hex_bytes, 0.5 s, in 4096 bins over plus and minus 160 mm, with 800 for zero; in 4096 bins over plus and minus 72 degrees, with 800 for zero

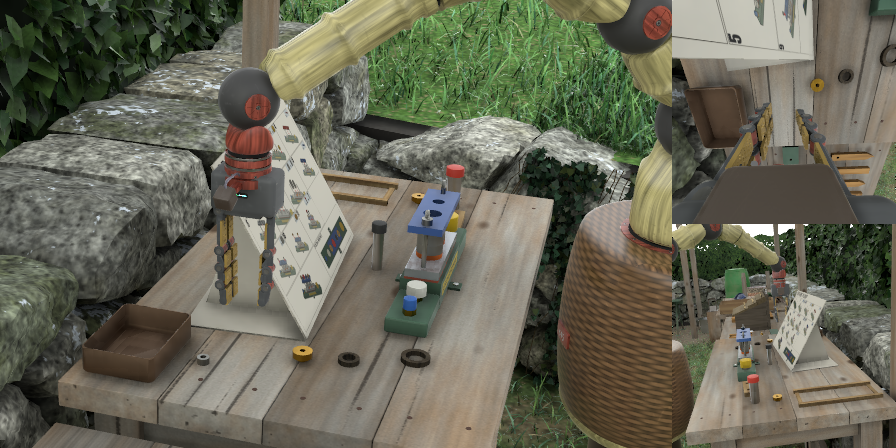R -94 686 1432, 0 100 1, 97 0 -26, 38. Base. Camera 804, 2 38 93, 100 -5 0

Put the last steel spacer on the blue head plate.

6D1595B2E800800800B5B800800800
